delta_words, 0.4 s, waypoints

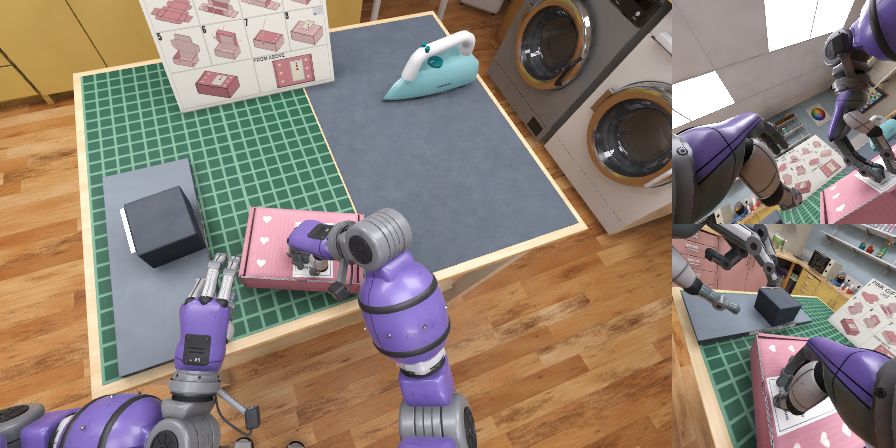R -14 629 216, -3 99 -13, -79 5 61, 10, tips 15 34 125, 21 59 125, 4 59 125, -12 60 122. L -134 549 163, 5 50 86, -4 87 -50, 60, tips 14 -9 124, 24 -84 125, 7 -84 125, -10 -40 66. Base. Camera 719, 6 90 44, 100 -6 0

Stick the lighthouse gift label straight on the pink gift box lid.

R right 31 down 5 near 1 tipaway 0 open 1t500500500i500499500m500501500r500500500 L right 0 close 1t500500500i500500500m500500500r500500500
